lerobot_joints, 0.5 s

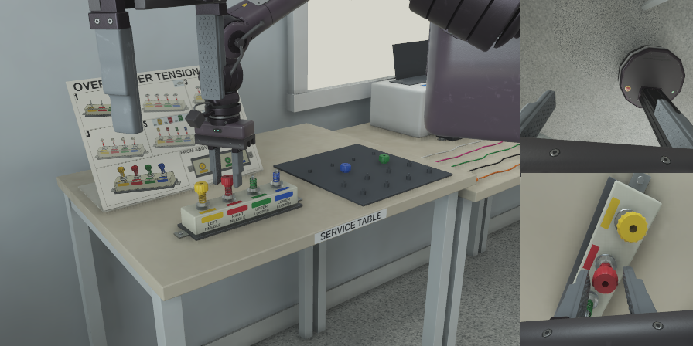R joints 100 18 -123 82 -62 14 65, 530 -104 941, -1 0 -100, 100 -2 -1, 36. L joints 28 138 -10 131 -77 47 119, 286 394 1220, 0 0 -100, 0 -100 0, 110. Torso joints 807. Base. Camera 37 742 1308, 42 -84 -34, -90 -43 -3
{"right_j1.pos": 100.4, "right_j2.pos": 18.2, "right_j3.pos": -122.7, "right_j4.pos": 82.2, "right_j5.pos": -62.1, "right_j6.pos": 13.8, "right_j7.pos": 65.4, "right_grip.pos": 33, "left_j1.pos": 28.4, "left_j2.pos": 137.7, "left_j3.pos": -10.3, "left_j4.pos": 130.7, "left_j5.pos": -77.3, "left_j6.pos": 46.9, "left_j7.pos": 119.3, "left_grip.pos": 100, "t1.pos": 806.6, "forward.pos": 0.0, "left.pos": 0.0, "turn_left.pos": 0.0}

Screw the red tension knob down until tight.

{"right_j1.pos": 102.5, "right_j2.pos": 16.9, "right_j3.pos": -126.2, "right_j4.pos": 83.1, "right_j5.pos": -58.9, "right_j6.pos": 15.4, "right_j7.pos": 14.8, "right_grip.pos": 33, "left_j1.pos": 28.4, "left_j2.pos": 137.6, "left_j3.pos": -10.3, "left_j4.pos": 130.7, "left_j5.pos": -77.2, "left_j6.pos": 46.7, "left_j7.pos": 119.5, "left_grip.pos": 100, "t1.pos": 807.7, "forward.pos": 0.1, "left.pos": 0.0, "turn_left.pos": 0.0}
